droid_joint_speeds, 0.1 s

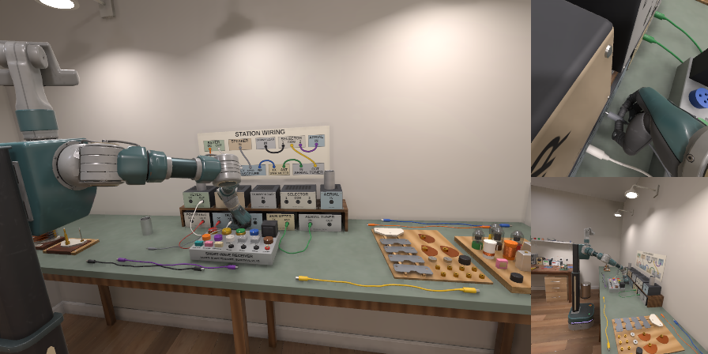R joints 76 44 -106 69 64 -56 138, 656 -308 27, 33 38 -86, 4 -92 -39, 0, tips 17 37 106, 19 56 109, 6 45 62, -10 43 56, -22 41 51. Torso joints 771. Base. Camera -470 -698 529, 96 21 -21, 20 -98 -6

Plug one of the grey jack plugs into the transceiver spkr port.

[-0.01, -0.07, 0.02, -0.12, 0.04, 0.00, -0.07, 1.00, 0.000, 0.000, 0.000, 0.000, 0.000, 0.000, 0.000, 0.000, 0.000, 0.000, 0.000, 0.000, 0.000, 0.000, 0.000, 0.000, 0.000, 0.000, 0.00]
